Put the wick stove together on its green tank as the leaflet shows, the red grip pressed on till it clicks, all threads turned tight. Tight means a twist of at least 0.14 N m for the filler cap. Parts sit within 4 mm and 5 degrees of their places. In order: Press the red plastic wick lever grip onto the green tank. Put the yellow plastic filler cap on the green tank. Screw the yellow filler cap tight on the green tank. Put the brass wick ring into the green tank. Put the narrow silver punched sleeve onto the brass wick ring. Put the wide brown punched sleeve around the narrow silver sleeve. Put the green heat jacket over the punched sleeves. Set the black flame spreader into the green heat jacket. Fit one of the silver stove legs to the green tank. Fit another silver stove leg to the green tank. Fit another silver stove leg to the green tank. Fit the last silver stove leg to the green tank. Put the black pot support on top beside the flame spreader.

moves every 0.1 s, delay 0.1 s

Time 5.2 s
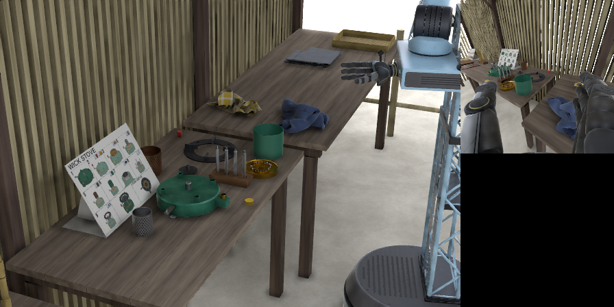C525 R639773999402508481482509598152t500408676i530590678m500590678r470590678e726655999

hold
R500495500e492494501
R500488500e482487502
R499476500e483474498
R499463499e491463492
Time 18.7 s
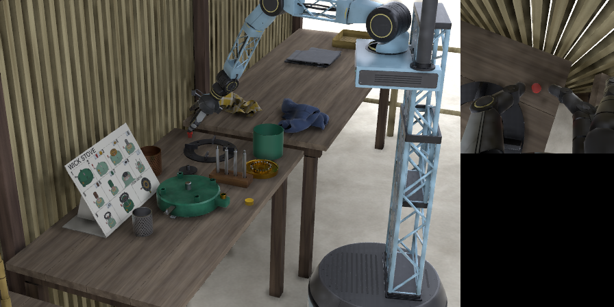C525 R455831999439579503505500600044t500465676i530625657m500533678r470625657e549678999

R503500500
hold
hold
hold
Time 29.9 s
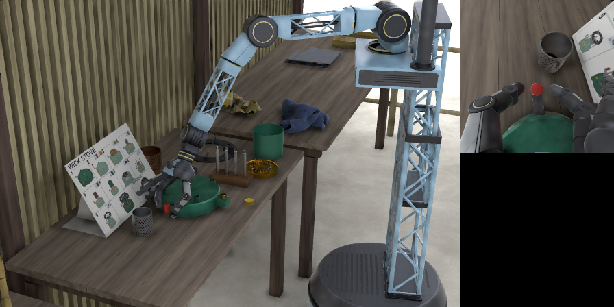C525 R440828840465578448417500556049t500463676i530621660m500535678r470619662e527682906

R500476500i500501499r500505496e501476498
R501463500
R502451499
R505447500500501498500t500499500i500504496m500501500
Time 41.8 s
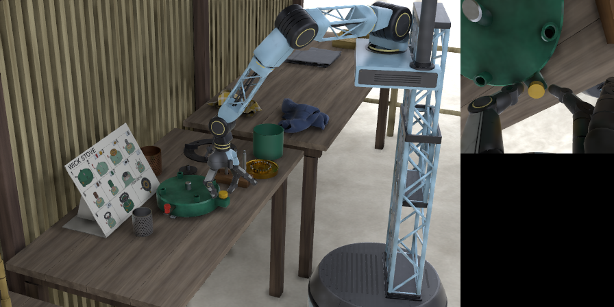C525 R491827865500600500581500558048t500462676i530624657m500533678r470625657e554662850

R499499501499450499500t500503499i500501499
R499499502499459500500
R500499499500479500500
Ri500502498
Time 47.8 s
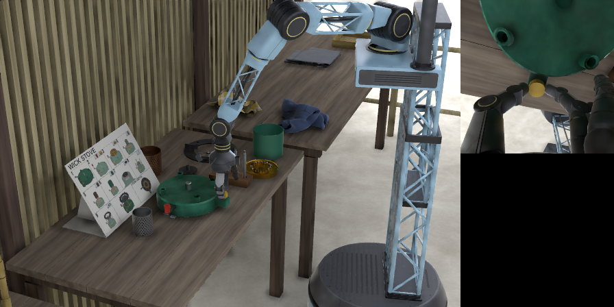C525 R491827864500600500521500598029t500472675i530611668m500524678r470612667e548658859

R500500500500513500500i500492505r500492505
R501500500500533500500i500493504r500492505
R501500500501546500500r500492505e514511478
R501500500501549500500
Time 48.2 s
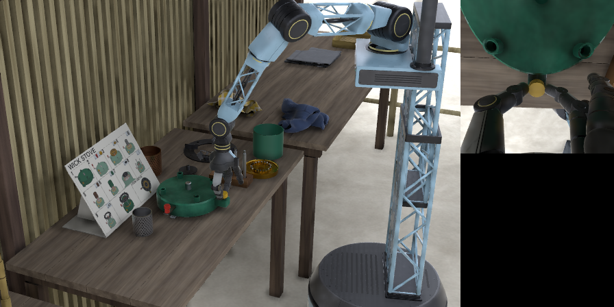C525 R491827864500600500549500587028t500472675i530601674m500524678r470602673e550659857

R501499500501548500500
R501500500500547500500i500498501r500499500e516514478
R501500500500547500500e526524467
R501500500501546500500e535536459
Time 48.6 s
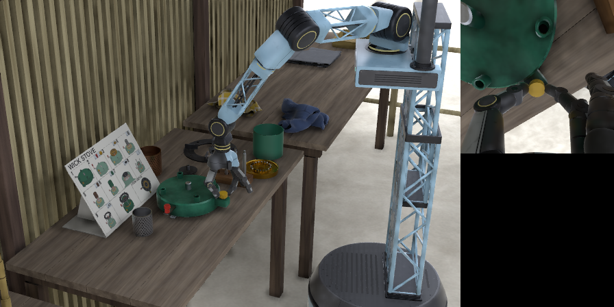C525 R491827864500600500594500535029t500472675i530599675m500524678r470598675e556664848

R500499500501545501500t500508498i500498500m500487496r500499500e539543459
R500499500501532501500t500504499i500499500m500494498e529534472
R500500501500515500500t500499500i500501500m500500499r500500501
Rm500501500r500501500
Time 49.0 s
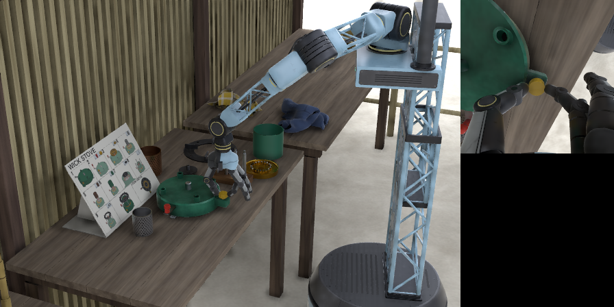C525 R492826863500600500598500481029t500471675i530597675m500524678r470597675e569678833

R500501502500500500500t500499500i500501500
Rt500498500m500500499
Rt500497500m500501499
Rt500495500m500503499
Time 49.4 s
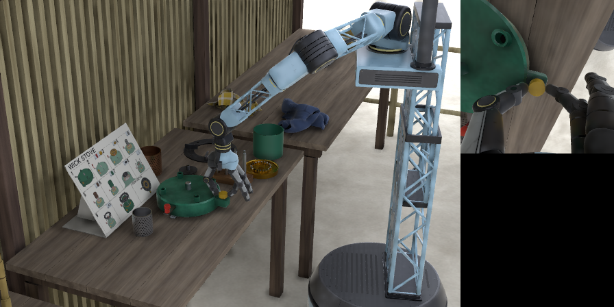C525 R492827864500600500598500480032t500471675i530599675m500526678r470598675e570679832

Rt500495500m500503500
Rt500495501
R500500500500499500500t500496501m500500501
R500501500500486500500t500496501e490487509
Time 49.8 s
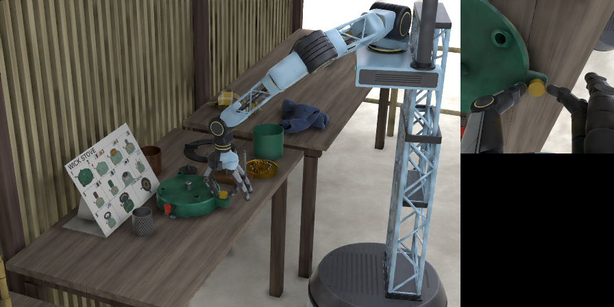C525 R492827864500600500598500481038t500467675i530599675m500529678r470598675e570679832

R500501501500469499500e474469525
R500501501500457499500e462458540
R499501500499452499500e460461547
R500501498499451499500t500499501e469472540
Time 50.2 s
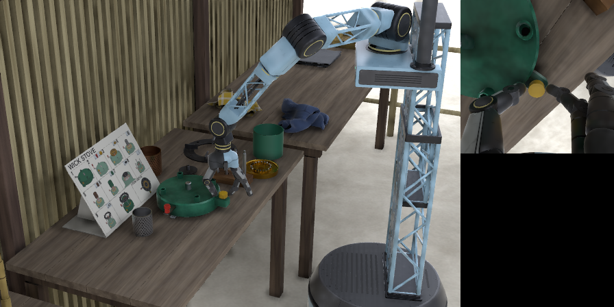C525 R491827864499600500597501526040t500465675i530599675m500528678r470598675e561668841

R500501499500451499500
R500500500500451499500t500502500i500511494m500502499r500511494
R499499500499451499500t500503500i500518488m500502500r500516491
R499499500499452499500i500518488r500516490
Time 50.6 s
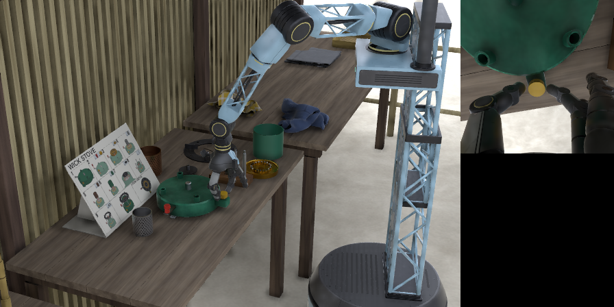C525 R491827864500600501555500584041t500465676i530604673m500529678r470603673e551660854

R499499501499468500500i500514489r500512492
Ri500510492m500501500r500509493
R501500500500499500500i500507494r500508493
R500500500t500501500i500505496m500498500r500507494
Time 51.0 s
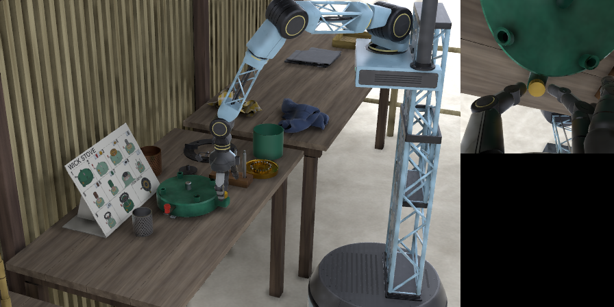C525 R491827864500600500520500598040t500467676i530621660m500530678r470618663e547657861

Rt500505500m500495500
hold
Rt500505500m500495500r500503497
Rt500505500m500496500
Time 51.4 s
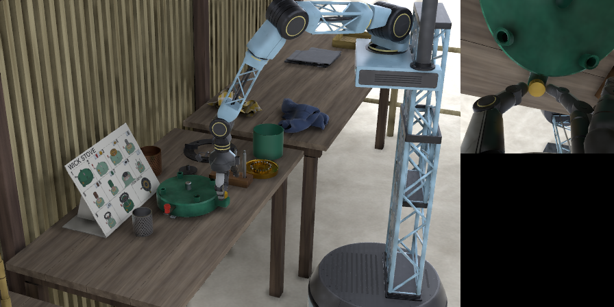C525 R491827864500600500521500598033t500470676i530625657m500526678r470624658e547657860

Rt500502500m500497499
Rt500505498i500497502m500491497r500499500
Rt500508497i500493506m500486495r500496503
R500500500500502500500t500509497i500492507m500485495r500493506
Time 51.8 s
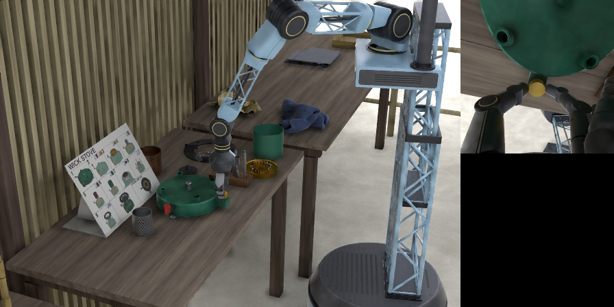C525 R491827864500600500521500598030t500472676i530623658m500525678r470620661e548657860

R500500500500518500500t500510497i500492506m500485495r500493505
R501499501500538500500i500492506r500495503
R501499500501548500500i500492506r500496503
R501499500501549500500i500492505r500493504
